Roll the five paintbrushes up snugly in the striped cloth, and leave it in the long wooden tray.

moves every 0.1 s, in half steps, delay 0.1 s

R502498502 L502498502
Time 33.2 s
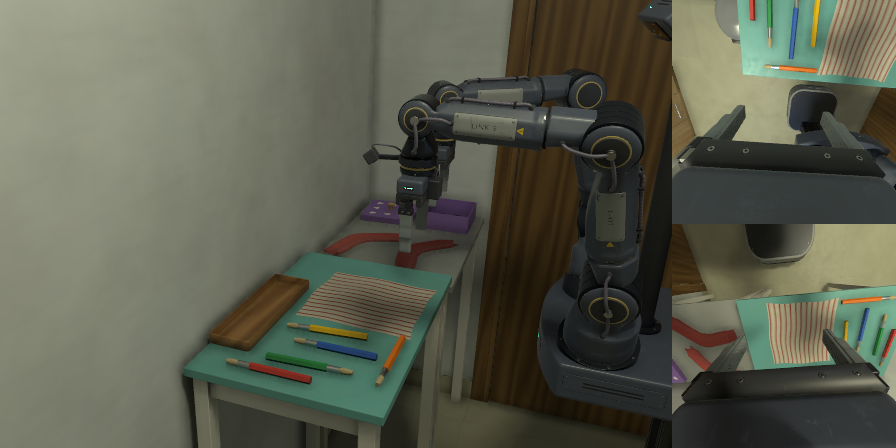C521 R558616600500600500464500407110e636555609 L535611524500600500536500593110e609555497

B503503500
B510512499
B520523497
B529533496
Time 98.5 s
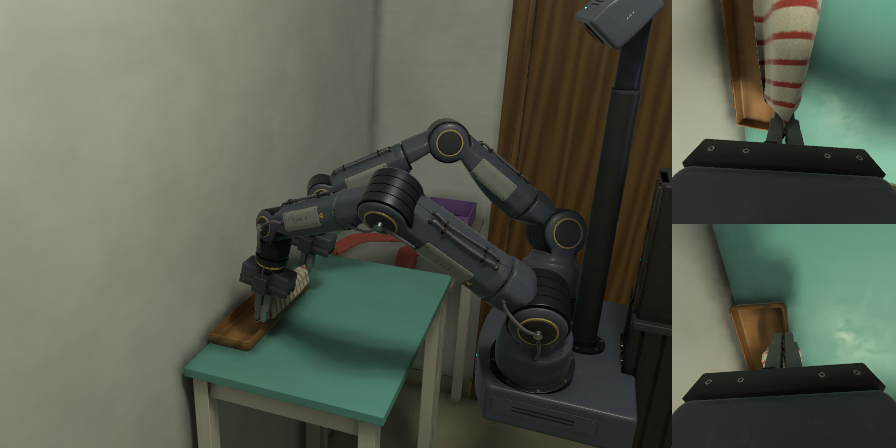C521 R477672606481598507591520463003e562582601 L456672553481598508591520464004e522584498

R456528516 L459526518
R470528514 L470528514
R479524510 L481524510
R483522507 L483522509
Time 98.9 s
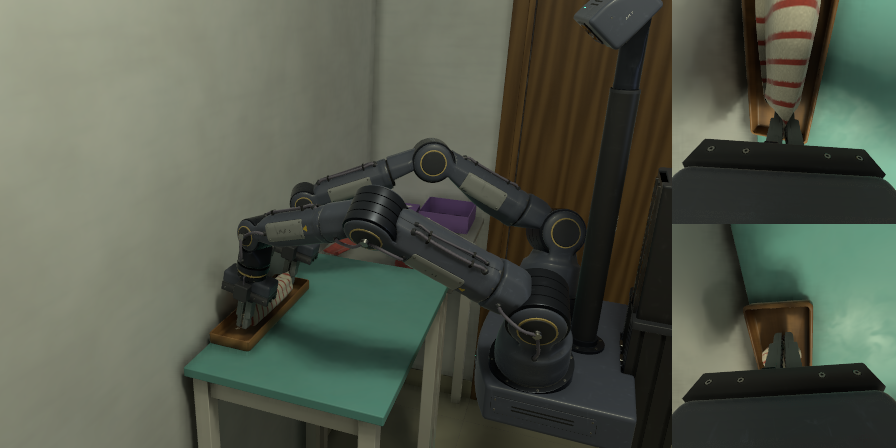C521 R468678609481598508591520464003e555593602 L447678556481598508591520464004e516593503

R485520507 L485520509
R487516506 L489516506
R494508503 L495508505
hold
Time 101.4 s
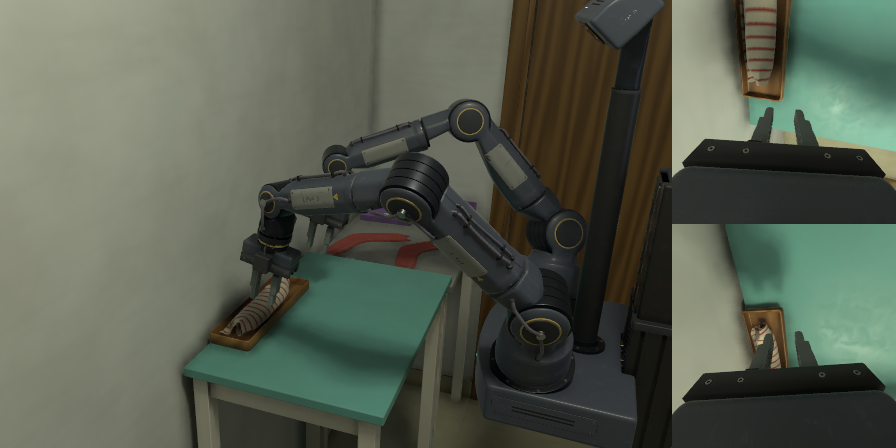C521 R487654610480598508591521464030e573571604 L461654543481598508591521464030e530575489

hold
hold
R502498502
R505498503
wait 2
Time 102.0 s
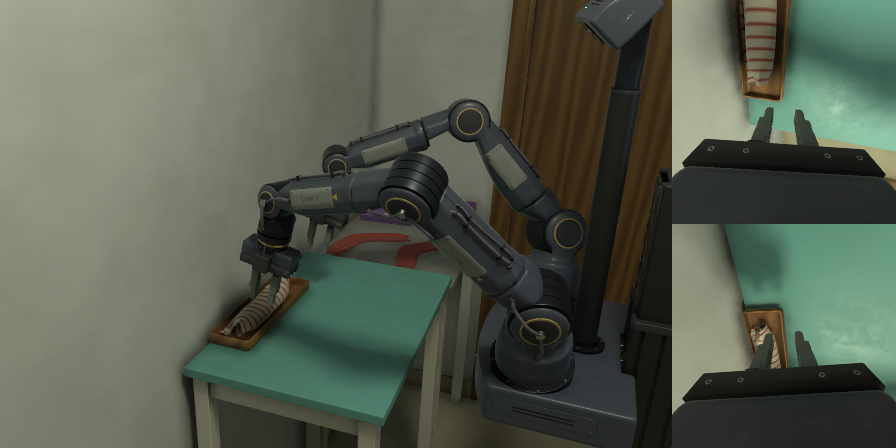C521 R487654610480598508591521464030e573571605 L461654543481598508591521464030e530575489

hold
hold
hold
hold
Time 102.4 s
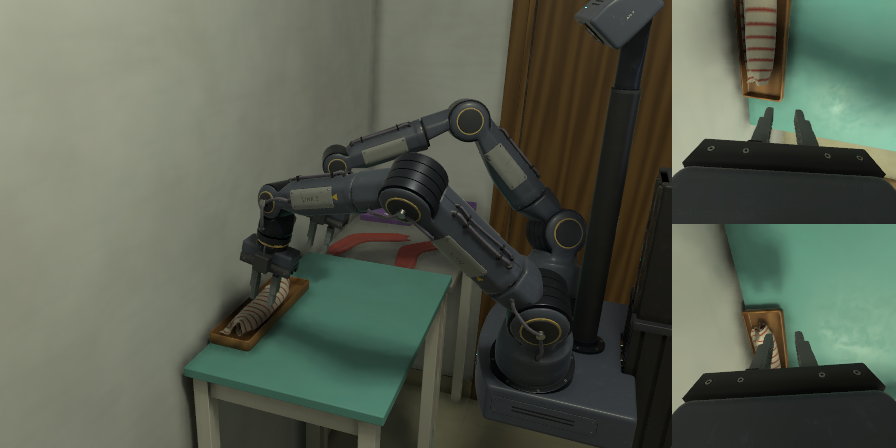C521 R487654610480598508591521464030e573571605 L461654543481598508591521464030e530575489

hold
hold
hold
hold
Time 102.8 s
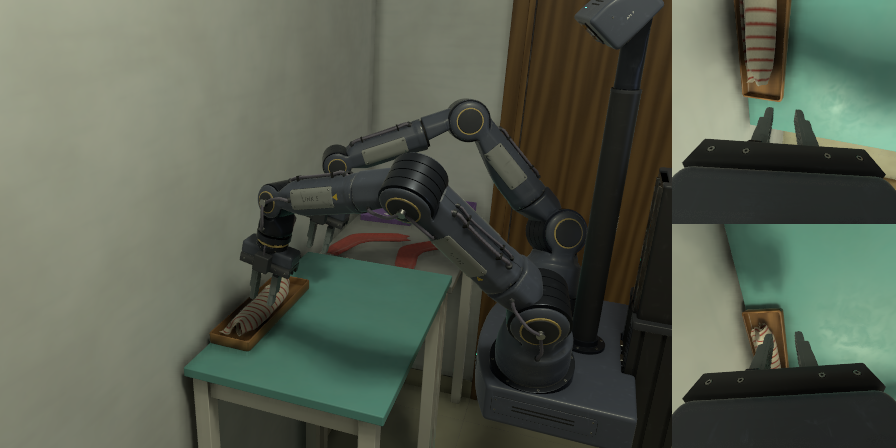C521 R487654610480598508591521464030e573571605 L461654543481598508591521464030e530575489

done
